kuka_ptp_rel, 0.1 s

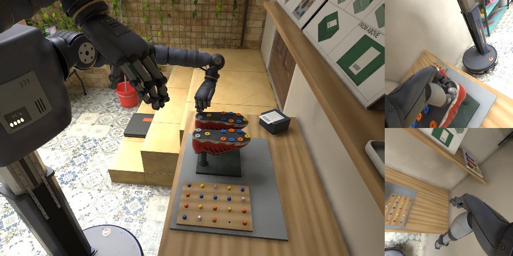R joints 120 10 -77 100 -95 102 -91, 439 55 613, 0 0 -100, 100 0 0, 96, tips 15 -12 123, 21 106 124, 4 106 125, -13 107 122, -28 104 102. L joints 0 70 2 61 103 -102 -121, 331 595 218, 0 0 -100, 7 100 0, 5, tips 15 -33 125, 15 -61 126, 7 -45 62, -10 -43 56, -22 -41 51. Torso joints 874. Base. Camera 718 -269 843, -35 71 -61, 89 45 0

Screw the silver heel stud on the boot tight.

L: PTP_REL {A1 -1.84, A2 0.16, A3 1.58, A4 0.53, A5 0.86, A6 1.01, A7 1.55}
L: GRIP(8.8)
L: SET_thumb({thumb_x 0.1, thumb_y 1.9, thumb_z 0.1})
L: SET_index({index_x -0.1, index_y -1.4, index_z 0.2})
